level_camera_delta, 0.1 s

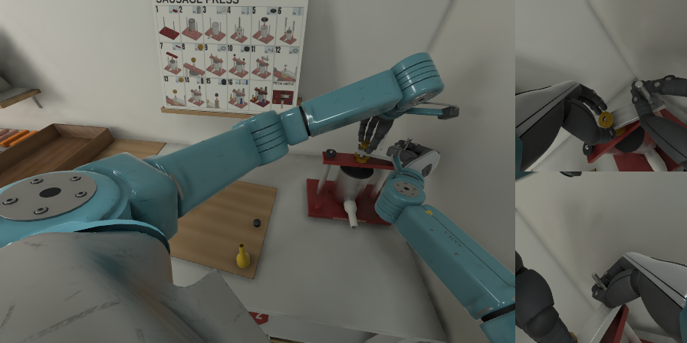R 380 316 450, 3 16 99, 99 -13 -1, 0, tips 14 41 122, 20 48 125, 4 46 123. L 297 319 465, 0 100 0, -15 0 -99, 38, tips 15 -20 124, 24 -73 125, 7 -74 125. Base. Head 47 42. Camera 553, 0 67 74, 100 0 0

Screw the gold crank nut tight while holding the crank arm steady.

R500500500t505516493i499489495m500498499 L500500500500502500488t500491500i500507500m500509500 B500500500
